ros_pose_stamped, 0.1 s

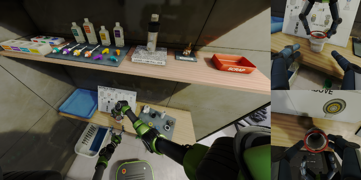R 546 119 78, 0 -2 -100, -10 -99 2, 61, tips 0 -39 145, 12 38 147, -12 39 147. L 458 128 51, 97 -3 -23, -3 -100 0, 84, tips 0 51 145, 12 -50 147, -12 -50 147. Base. Camera 112 -7 934, 68 -7 -73, -11 -99 0
right_pose: {position: {x: 0.5462, y: 0.1190, z: 0.0776}, orientation: {x: 0.999, y: -0.049, z: -0.001, w: 0.012}}
right_gripper: {position: 0.0611}
right_thumb: {thumb_x: 0.0000, thumb_y: -0.0395, thumb_z: 0.1452}
right_index: {index_x: 0.0115, index_y: 0.0383, index_z: 0.1466}
right_middle: {middle_x: -0.0115, middle_y: 0.0391, middle_z: 0.1468}
left_pose: {position: {x: 0.4576, y: 0.1285, z: 0.0508}, orientation: {x: 0.783, y: -0.013, z: 0.622, w: 0.011}}
left_gripper: {position: 0.0844}
left_thumb: {thumb_x: 0.0000, thumb_y: 0.0514, thumb_z: 0.1453}
left_index: {index_x: 0.0115, index_y: -0.0502, index_z: 0.1467}
left_middle: {middle_x: -0.0115, middle_y: -0.0502, middle_z: 0.1467}
base: {forward: 0.0000, left: 0.0000, turn_left: 0.000}

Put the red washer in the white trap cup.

right_pose: {position: {x: 0.5462, y: 0.1188, z: 0.0678}, orientation: {x: 0.999, y: -0.049, z: -0.001, w: 0.012}}
right_gripper: {position: 0.0465}
right_thumb: {thumb_x: 0.0000, thumb_y: -0.0332, thumb_z: 0.1445}
right_index: {index_x: 0.0115, index_y: 0.0335, index_z: 0.1464}
right_middle: {middle_x: -0.0115, middle_y: 0.0332, middle_z: 0.1464}
left_gripper: {position: 0.0846}
left_thumb: {thumb_x: 0.0000, thumb_y: 0.0519, thumb_z: 0.1460}
left_index: {index_x: 0.0115, index_y: -0.0505, index_z: 0.1470}
left_middle: {middle_x: -0.0115, middle_y: -0.0505, middle_z: 0.1470}
base: {forward: 0.0000, left: -0.0001, turn_left: 0.000}
